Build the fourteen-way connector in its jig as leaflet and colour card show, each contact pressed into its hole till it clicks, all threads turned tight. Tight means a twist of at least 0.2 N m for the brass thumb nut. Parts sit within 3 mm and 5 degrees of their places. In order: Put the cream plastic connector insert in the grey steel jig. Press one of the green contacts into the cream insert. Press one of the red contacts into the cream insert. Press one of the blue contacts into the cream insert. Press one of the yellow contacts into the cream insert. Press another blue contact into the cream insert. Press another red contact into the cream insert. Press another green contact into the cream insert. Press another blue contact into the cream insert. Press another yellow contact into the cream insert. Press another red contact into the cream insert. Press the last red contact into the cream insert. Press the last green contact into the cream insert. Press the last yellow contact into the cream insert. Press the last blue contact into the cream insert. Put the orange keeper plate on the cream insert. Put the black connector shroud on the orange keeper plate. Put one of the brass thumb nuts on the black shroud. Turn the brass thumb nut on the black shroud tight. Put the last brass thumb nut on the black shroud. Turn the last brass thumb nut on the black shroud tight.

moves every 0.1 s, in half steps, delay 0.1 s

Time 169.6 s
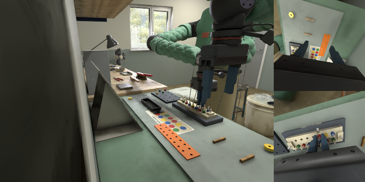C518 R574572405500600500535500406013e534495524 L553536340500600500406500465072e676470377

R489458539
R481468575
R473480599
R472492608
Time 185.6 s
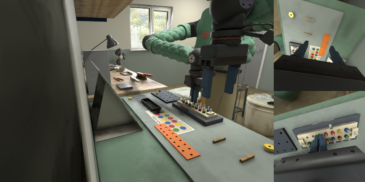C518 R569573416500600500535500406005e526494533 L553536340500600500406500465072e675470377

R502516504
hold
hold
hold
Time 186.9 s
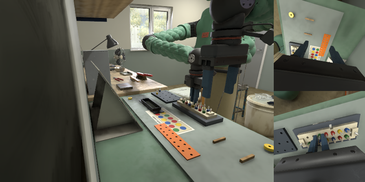C518 R569570416500600500535500406013e525492534 L553536340500600500406500465072e676470377

R467464553
R455478573
R450492587
R446496592
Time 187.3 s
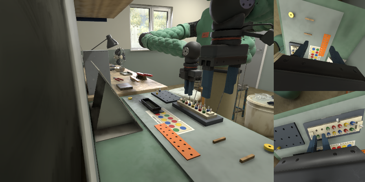C518 R561565428500600500535500406018e515489548 L553537340500600500406500465072e675470377

R447496587500500500500
R446498589
R447498587
R447498587
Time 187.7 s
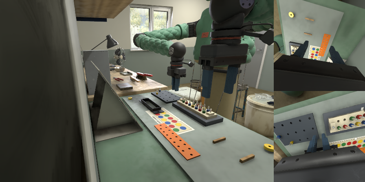C518 R549565447500600500535500406018e506488568 L553536340500600500406500465072e676470377

R444498591
R446498589
R448498586
R460508570
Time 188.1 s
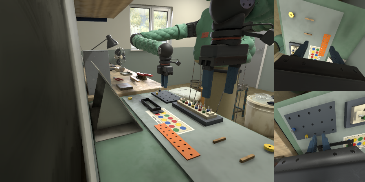C518 R539565464500600500535500406018e501487584 L553537340500600500406500465072e676470377

R469520554
R483534530
R492542514
R498542506
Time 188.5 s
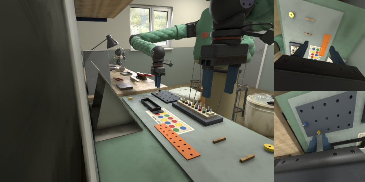C518 R531571476500600500535500406018e499490595 L553536340500600500406500465072e676470377

R502534504
R502516504
R500504503
hold
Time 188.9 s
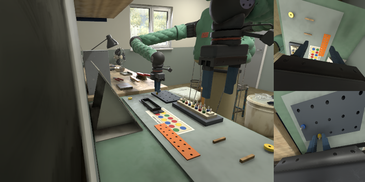C518 R531577476500600500535500406018e500492595 L553537340500600500406500465072e676470377

hold
hold
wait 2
R502498501
hold
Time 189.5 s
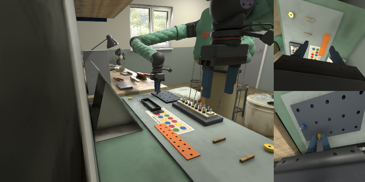C518 R531577476500600500535500406018e500492595 L553537340500600500406500465072e676470377

hold
hold
R500496503500500500482
hold
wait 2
